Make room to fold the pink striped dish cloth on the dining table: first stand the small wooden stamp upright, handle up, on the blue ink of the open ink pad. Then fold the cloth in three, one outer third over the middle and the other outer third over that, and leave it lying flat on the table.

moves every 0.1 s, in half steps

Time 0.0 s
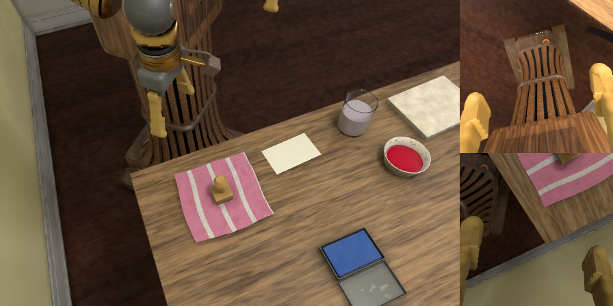C555 R470624362500600501463501407100e463517418 L523606429500600500463500407100e536548504

R497500503 L497500503
R501504499499504499500
R507514496496508496493
R518528490491516492500
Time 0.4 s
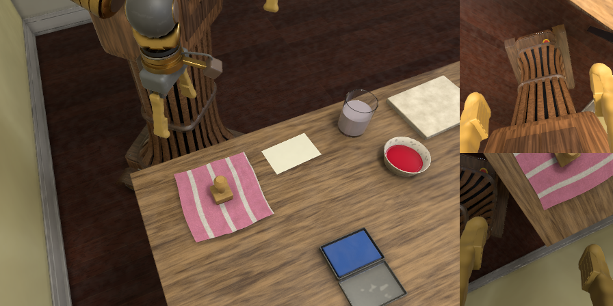C555 R472626361501600499460500408093e463517417 L524606430500600500463500407100e536548504

R525540485487524488495
R529546481485530484500
R531548482482534481495
R529546481481536479500
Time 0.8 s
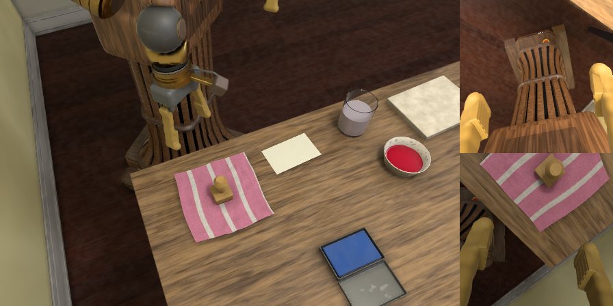C555 R478635358510599489443496418083e463518410 L524606430500600500463500407100e536548504

R526544481481538479495
R519546482481538482500
R518546484482536484500e421532327
R519546485481536482494e425562317
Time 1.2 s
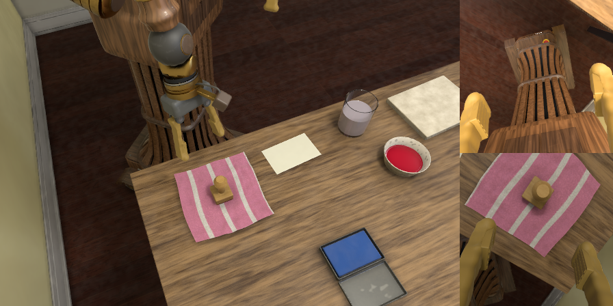C555 R483643355516596475426495433075e449518387 L523606430500600500463500407100e536548504

R521546484480536481500e464588340
R524548484480536481496
R521552484480536481500
R516550485484532482500
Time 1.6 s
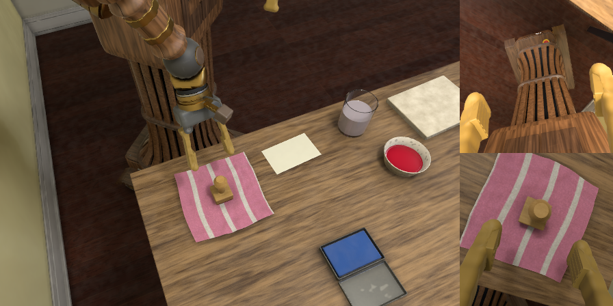C555 R488652352519590460412497452068e442533361 L524606430500600500463500407100e536548504

R510544490488524486500
R504528493493514490500
R499514499496506496500
R496504499499502499497
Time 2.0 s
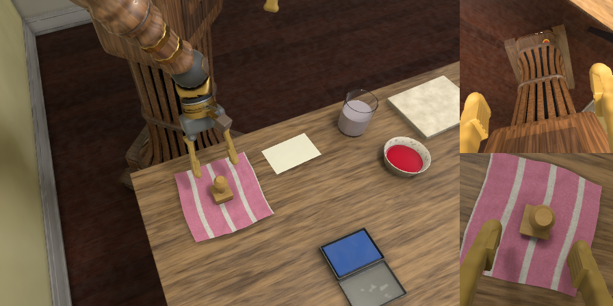C555 R489657351520587454408500460068e446543354 L524606429500600500463500407100e536548504

hold
hold
hold
hold
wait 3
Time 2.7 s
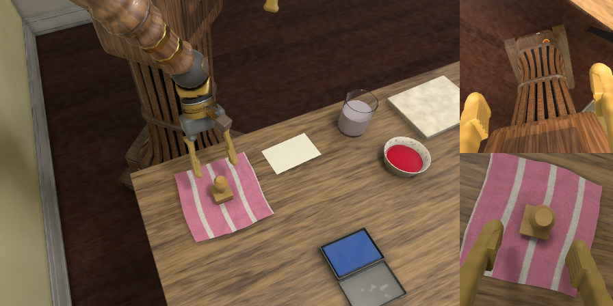C555 R489657351520587454408500460065e446543354 L524606430500600500463500407100e536548504

R492498500
hold
hold
hold
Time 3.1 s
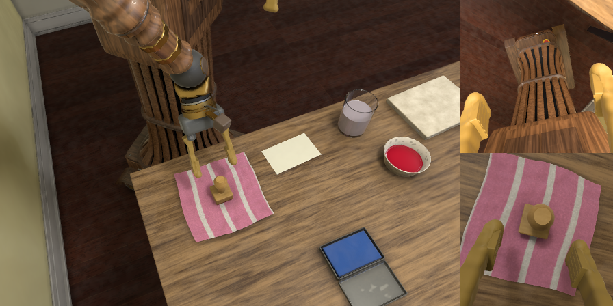C555 R489657351520587454408500460065e446543354 L523606430500600500463500407100e536548504

R496508496
R496522493499500501494
R500542486
R504556479499502501492
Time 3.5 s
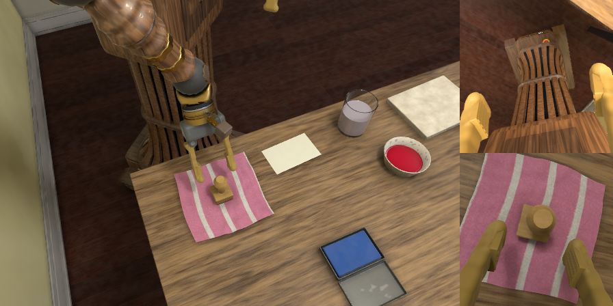C555 R489662349519587454408500460057e448546352 L523606430500600500463500407100e536548504

R505560474e540564477
R505554472e535558480
R504540479e532544489
R501526484
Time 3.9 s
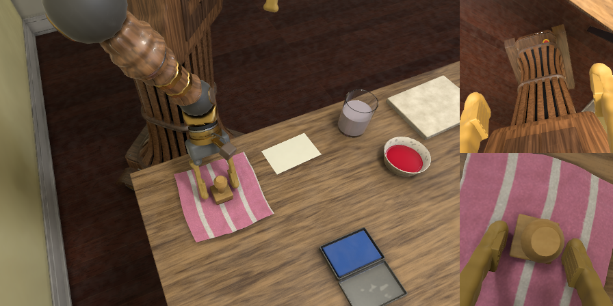C555 R491672345519587454408499461056e451556348 L523606429500600500463500407100e536548504

R500514492
hold
hold
R496498502500500500478
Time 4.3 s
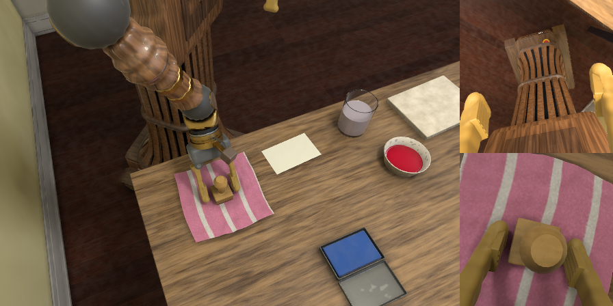C555 R491673344519587454408499461056e452558347 L523606430500600500463500407100e536548504

hold
hold
hold
hold
hold
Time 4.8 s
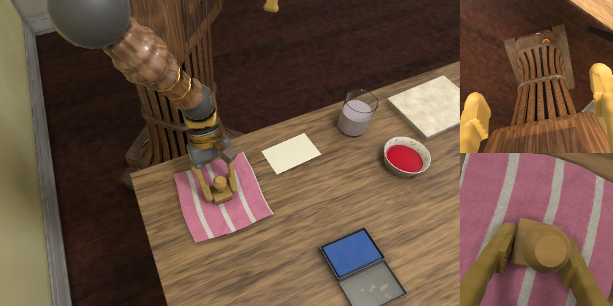C555 R491673344519587454408499461041e452558347 L524606430500600500463500407100e536548504

R501484496
R511468491
R536454479
R561452467
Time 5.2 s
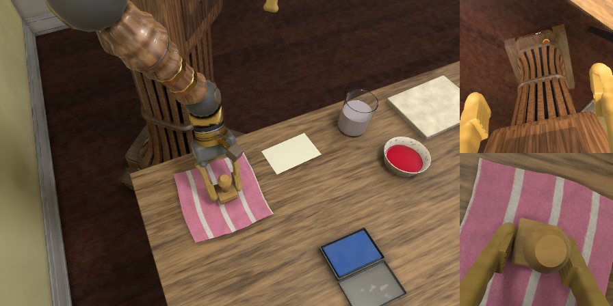C555 R495668342519587454408499461041e452553350 L523606430500600500463500407100e536548504

R586466455
R602482447e588500547
R610494444e596520544
R610496444e598534542
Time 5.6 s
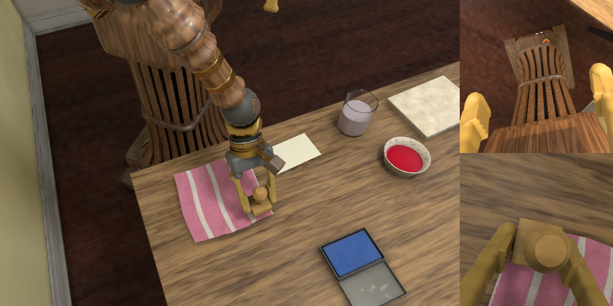C555 R514665332518587454408499461041e463549357 L524606429500600500463500407100e536548504

R611496445e592546537
R613498447e581564524
R613498447
R611498445
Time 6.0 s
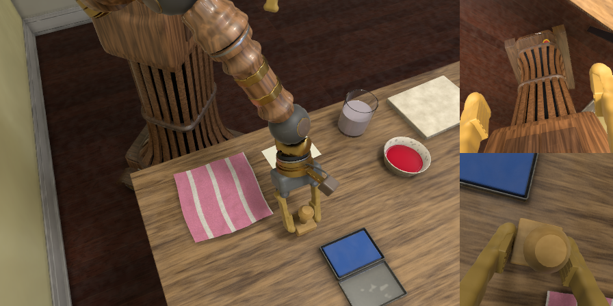C555 R536664321518587454408499461041e475556362 L524606430500600500463500407100e536548504

R604498447
R593500450
R568502462
R543504475
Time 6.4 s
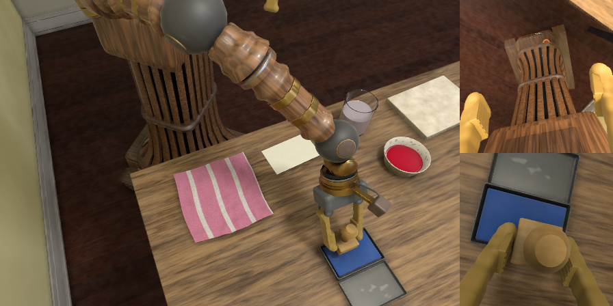C555 R554665313519587454408499461041e481570360 L524606429500600500463500407100e536548504

R518502487497500500500
hold
hold
hold
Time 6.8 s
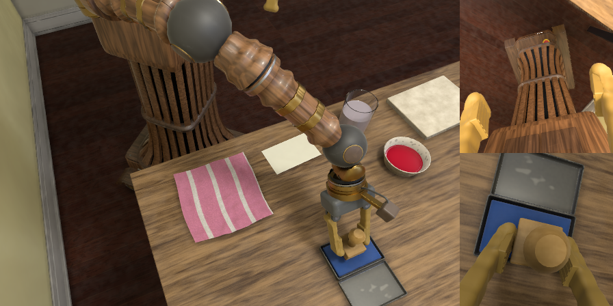C555 R556665311519587454408499461041e483575361 L524606430500600500463500407100e536548504

R494508497500500500500
R496516493
R496522493
R494516497
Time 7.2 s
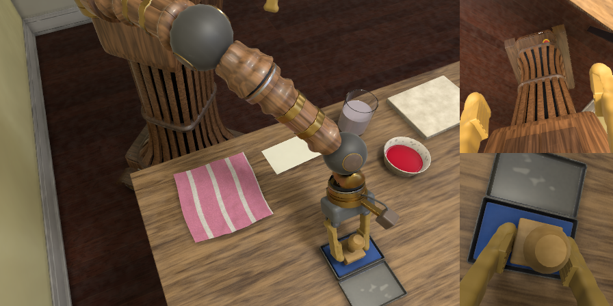C555 R556669309518587454408499461041e483578360 L524606429500600500463500407100e536548504

R493508502
hold
hold
hold
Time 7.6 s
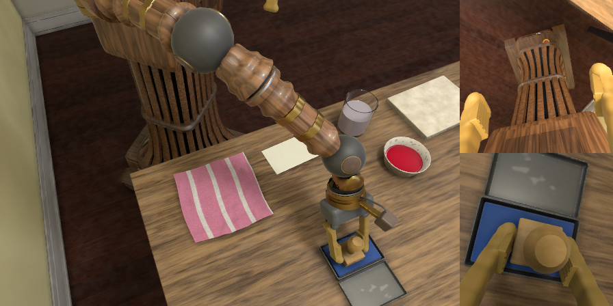C555 R556670309518587454408499461041e483580360 L523606430500600500463500407100e536548504

hold
R493498504499500499521
hold
R495496506
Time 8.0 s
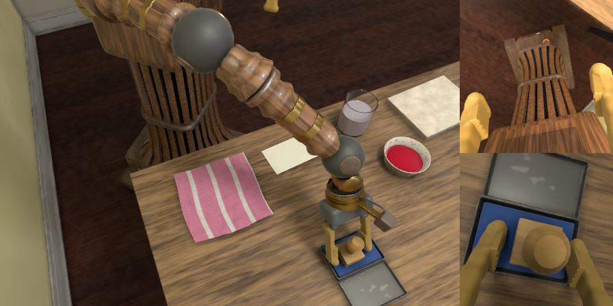C555 R556670309519587454408499461062e484580361 L524606429500600500463500407100e536548504

hold
R492486509
R489474515
R484450526
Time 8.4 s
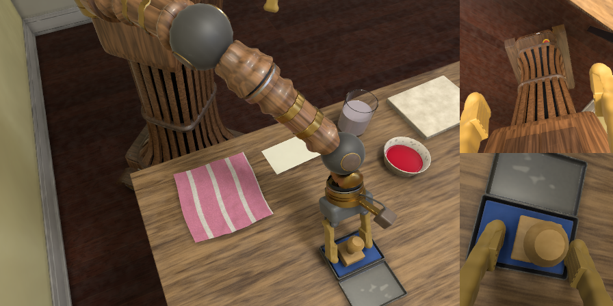C555 R556668310519587454408499461062e483578360 L524606429500600500463500407100e536548504

R477422542
R457418555506500503500e485432508
R430438566516502507500e470438497
R407472570526502510489e455464477
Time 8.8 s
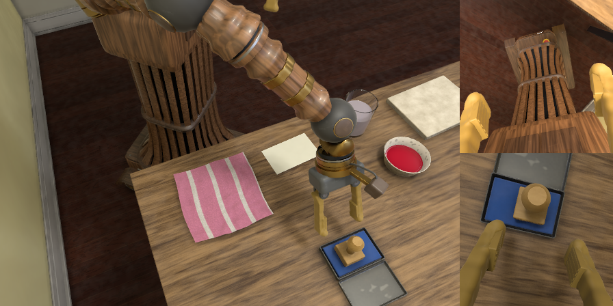C555 R547656320517589459408500462061e477561361 L524606430500600500463500407100e536548504

R398500568536504514500e448494462
R396516564542504517482
R396522561544504517500
R399532559542504517495
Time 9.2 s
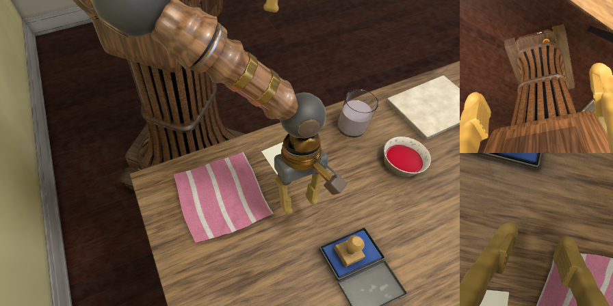C555 R529659332508598482407500464037e464557353 L524606430500600500463500407100e536548504

R404548556540504516500
R421554546532504513500
R443552532520502508500
R467534518
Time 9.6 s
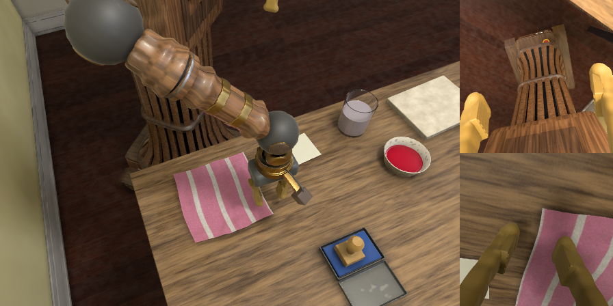C555 R517668339501600499406501465036e455563346 L523606429500600500463500407100e536548504

R483518509503500503500
R492504503
hold
hold
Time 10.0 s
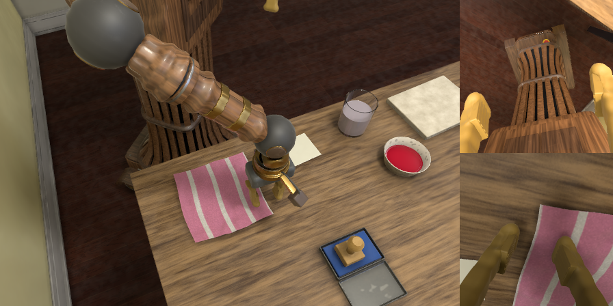C555 R516670340500600500406500465036e455564346 L524606430500600500463500407100e536548504

hold
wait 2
R497496500
hold
hold
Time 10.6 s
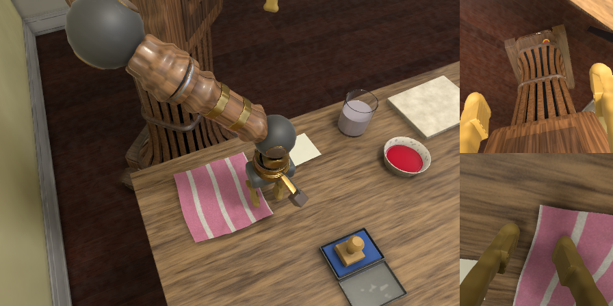C555 R516670340500600500406500465036e455564346 L524606430500600500463500407100e536548504

hold
R492508500499500499494
R490518499499500499490
R489526498e534528505
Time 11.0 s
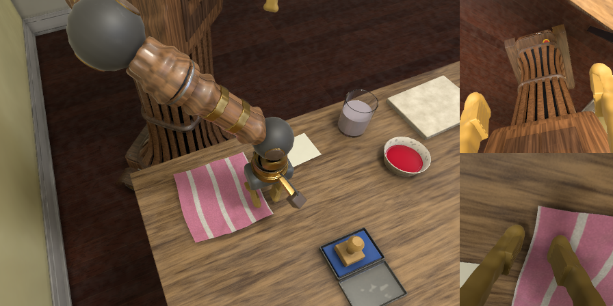C555 R516672339500600500406500465026e455565346 L523606430500600500463500407100e536548504

R491526497
R493522499
R494516500500498500493
R493508499
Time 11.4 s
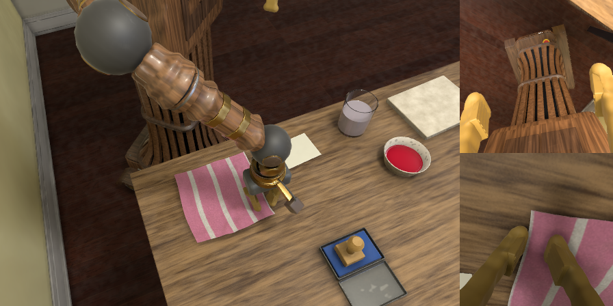C555 R515676339500600500406500465019e457567346 L523606430500600500463500407100e536548504

R490504499500500500494
R487504496
R486504498500500500496
R486504498
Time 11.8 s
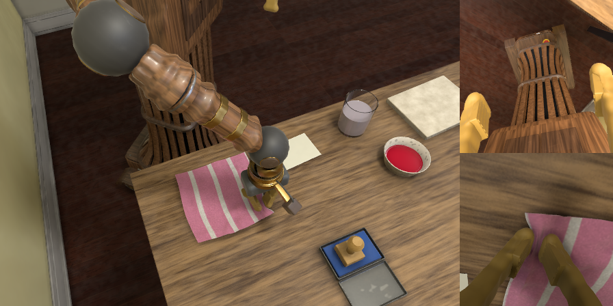C555 R514676339500600500406500465008e456567345 L523606430500600500463500407100e536548504

R487502499500500500497
R486502498
R489500498
R489500498
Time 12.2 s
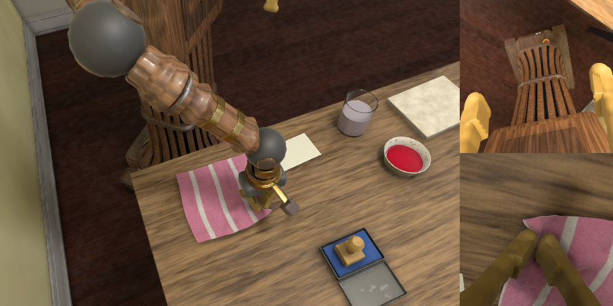C555 R513676338500600500406500465002e455567345 L523606430500600500463500407100e536548504

R490500499
hold
R492500500
hold
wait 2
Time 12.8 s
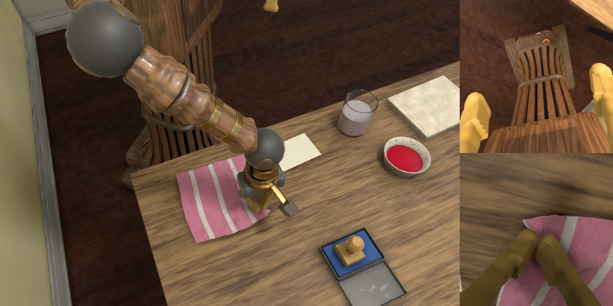C555 R512676338500600500406500465002e455567345 L523606430500600500463500407100e536548504

R490494502500500497500
R487486502501500493500
R484480502504500487500
R483476501505500483500
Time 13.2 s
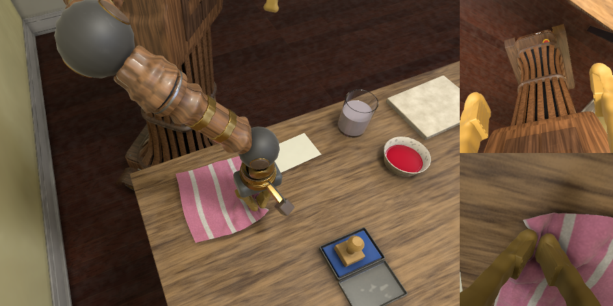C555 R511674338504600501407504465002e451566344 L524606430500600500463500407100e536548504

R479474499508500477500
R474474498510500471500
R469474498513500468500
R463476496512500467500
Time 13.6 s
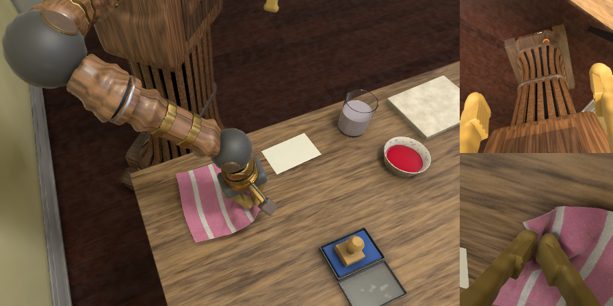C555 R508670338521598508409522465002e434568340 L524606430500600500463500407100e536548504

R462478494513500466500
R459480491513502466500
R447494495516502468500e385612502
R459486497514500464500
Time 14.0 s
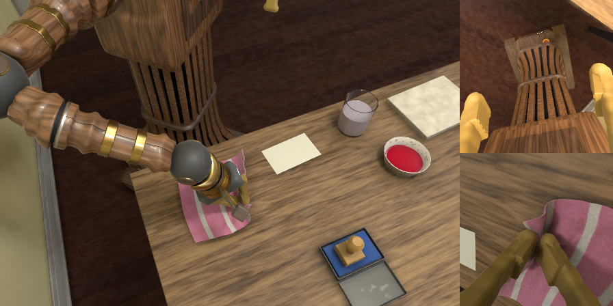C555 R502668337541590516416544468002e409585339 L524606430500600500463500407100e536548504

R462490497516500463500
R464492494513500463500e439606539
R459508497514498467500
R463516496512498470500
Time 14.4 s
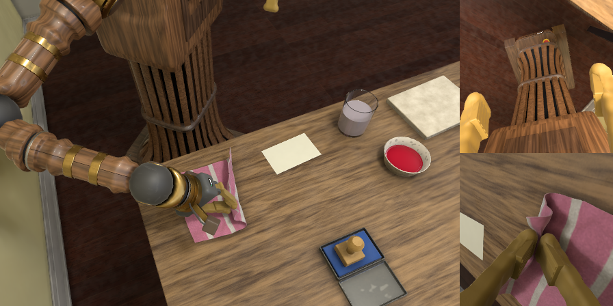C555 R496668334560577522428564473002e390611349 L523606430500600500463500407100e536548504

R470520491508500480500
R476522491504500490500
R486514495
R492506500
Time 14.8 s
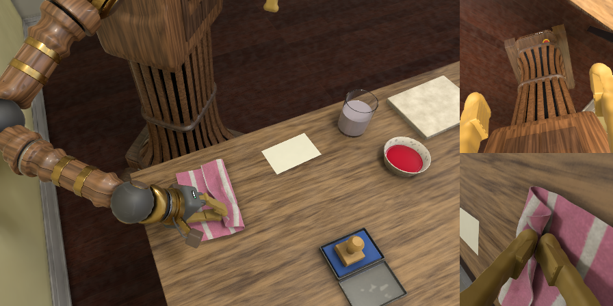C555 R492672331566571525434571475002e386618353 L524606430500600500463500407100e536548504

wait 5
R497498506
hold
hold
hold
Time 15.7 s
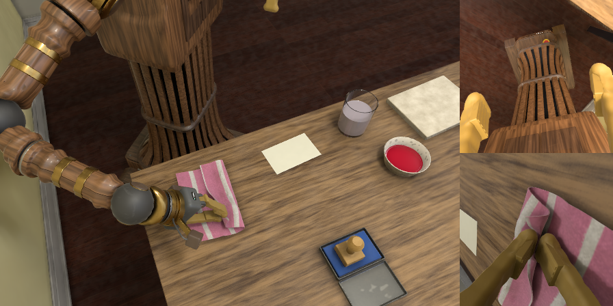C555 R492672331566571525434571475002e387618353 L524606430500600500463500407100e536548504

R499494507500500500507
R502490507500500500513
R503490508
R502488507
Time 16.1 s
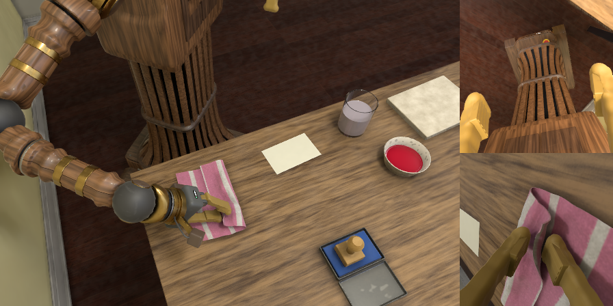C555 R493671332566571524434571475015e387617353 L524606430500600500463500407100e536548504

R492484506
R479480505499500504500
R464478510496500513500
R455480518492498523505
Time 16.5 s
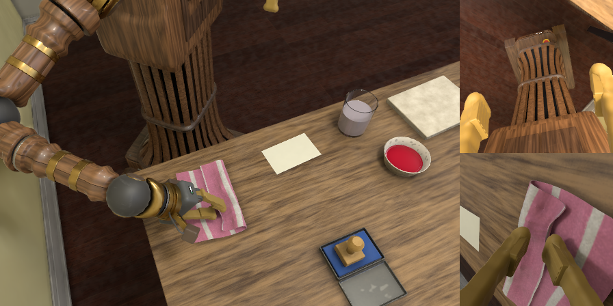C555 R489668332563575523430567474016e385616353 L523606429500600500463500407100e536548504

R453484527488498530500
R453490533487500534504
R456494535487500537500
R456496535486500539504
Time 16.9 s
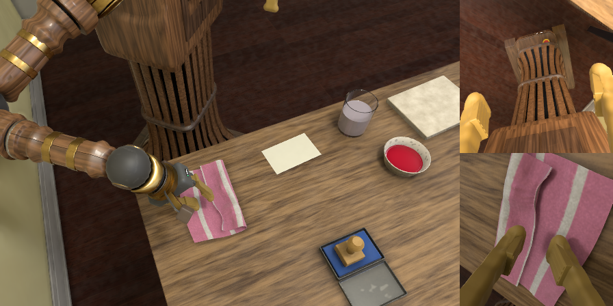C555 R481667337545588516417547469026e382612354 L523606430500600500463500407100e536548504

R457496534486498539500
R456496533486498539504
R454498534487500537500
R454502534487500537503
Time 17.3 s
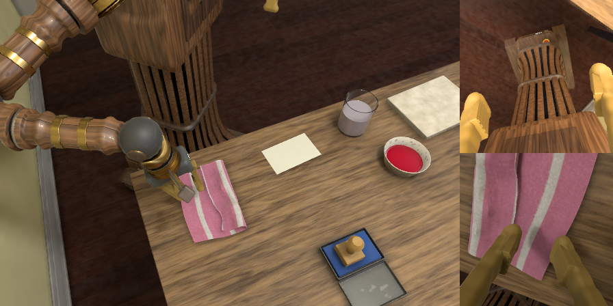C555 R473667343522597507409523466034e383607352 L524606429500600500463500407100e536548504

R454508534488500536500
R456514533488500533500
R463514528491500524500
R470510521495500517500
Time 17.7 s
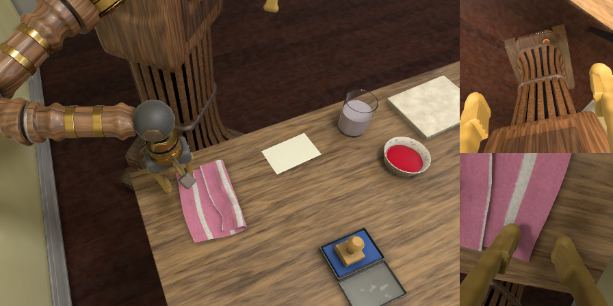C555 R467669348503600500406503465035e386603349 L524606430500600500463500407100e536548504

R481506512
R489502506499498504500
hold
hold
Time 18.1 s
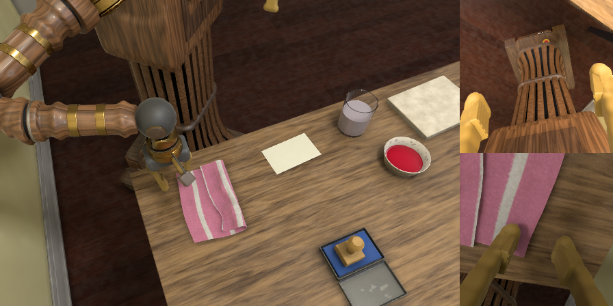C555 R465670349500600499406500465035e387603348 L524606430500600500463500407100e536548504

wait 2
R503506503503504500496
R506516505503508500492
R509524505501510501500
R506526505501508501500
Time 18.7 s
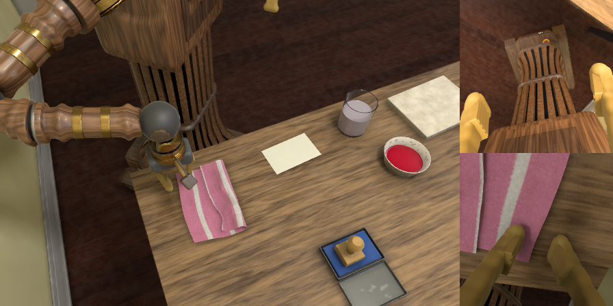C555 R467672350500600500405500468027e390601346 L524606429500600500463500407100e536548504

R502524504
R499518504501502499493
R499510504
R500504503500500500493
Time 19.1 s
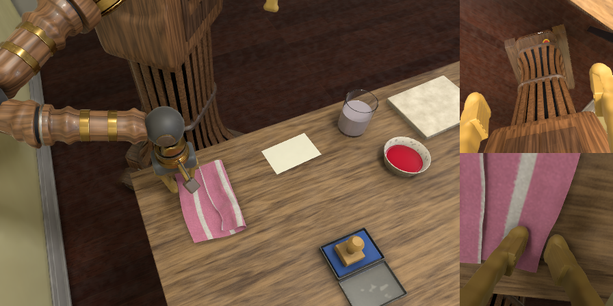C555 R468676350500600500404500471019e392600345 L523606430500600500463500407100e536548504

R502504504
R502504504501500501496
R502504504
R502502504500500500497
